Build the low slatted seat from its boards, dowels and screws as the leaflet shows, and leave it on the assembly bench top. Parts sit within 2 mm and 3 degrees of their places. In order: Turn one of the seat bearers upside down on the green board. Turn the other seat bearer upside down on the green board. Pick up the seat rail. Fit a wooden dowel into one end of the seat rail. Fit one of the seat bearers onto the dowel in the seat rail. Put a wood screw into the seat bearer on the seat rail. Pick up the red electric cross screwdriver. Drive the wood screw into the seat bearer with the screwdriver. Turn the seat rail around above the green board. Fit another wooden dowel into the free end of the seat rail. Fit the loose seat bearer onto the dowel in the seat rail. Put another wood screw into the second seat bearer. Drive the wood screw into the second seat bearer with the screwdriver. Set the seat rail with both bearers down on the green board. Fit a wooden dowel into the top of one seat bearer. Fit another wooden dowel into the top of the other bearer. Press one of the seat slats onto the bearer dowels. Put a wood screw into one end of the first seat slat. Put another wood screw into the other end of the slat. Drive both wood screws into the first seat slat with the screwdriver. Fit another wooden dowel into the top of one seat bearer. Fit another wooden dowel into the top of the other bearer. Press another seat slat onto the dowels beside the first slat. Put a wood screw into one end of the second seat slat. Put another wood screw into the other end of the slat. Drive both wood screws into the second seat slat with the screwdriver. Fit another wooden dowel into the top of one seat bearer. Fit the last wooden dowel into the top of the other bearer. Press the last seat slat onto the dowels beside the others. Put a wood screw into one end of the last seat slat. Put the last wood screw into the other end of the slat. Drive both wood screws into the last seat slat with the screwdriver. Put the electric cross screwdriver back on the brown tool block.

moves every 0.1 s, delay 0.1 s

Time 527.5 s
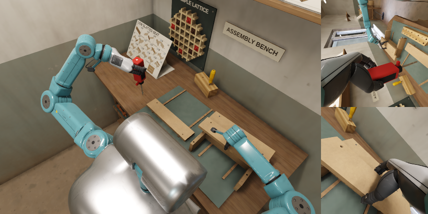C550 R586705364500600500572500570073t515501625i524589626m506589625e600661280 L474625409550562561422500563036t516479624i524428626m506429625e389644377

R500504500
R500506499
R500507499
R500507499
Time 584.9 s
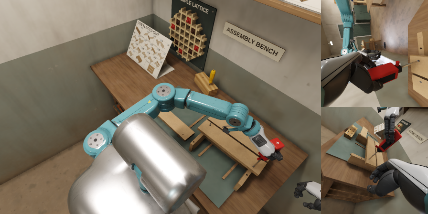C550 R631687294500600501471499596017t515531624i524563625m506563625e603652214 L608666335573564523472498596036t513479624i523428626m506429625e503637376

hold
L500513501
L500514501
hold
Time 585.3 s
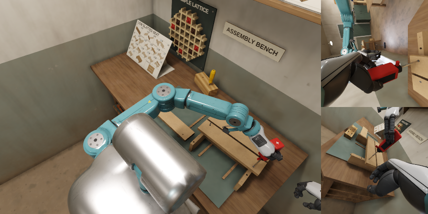C550 R631687294500600501471499596017t515531624i524563625m506563625e603652214 L608666335573564523472498596036t513479624i523428626m506429625e503637376

L500514501
hold
L500514501
hold
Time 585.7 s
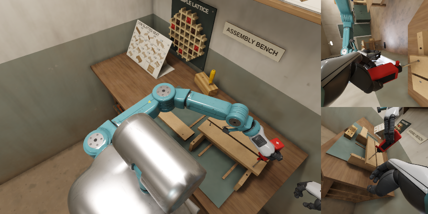C550 R631687294500600501471499596017t515531624i524563625m506563625e603652214 L608666335574564523472498596036t513479624i522428626m506429625e503637376

L500515501
hold
hold
hold
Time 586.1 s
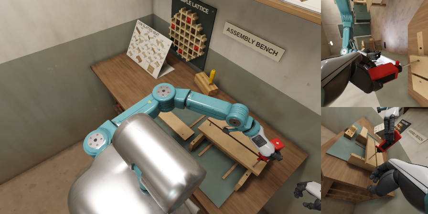C550 R631687294500600501471499596017t515531624i524563625m506563625e603652214 L608666335574564523472498596036t513479624i522428626m505429625e503637376

L500515501
hold
hold
hold
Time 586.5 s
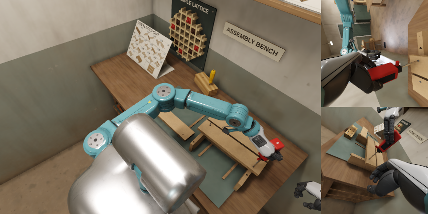C550 R631687294500600501471499596017t515531624i524563625m506563625e603652214 L608666335574564523472498596036t513479624i522428626m505429625e503637376

L500515501
hold
L500516501
hold
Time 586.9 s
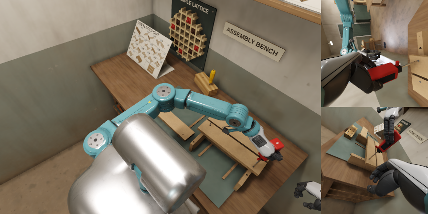C550 R631687294500600501471499596017t515531624i524563625m506563625e603652214 L608666335574564523471498596036t513479624i522428626m505429625e503637376

hold
hold
hold
L499516501
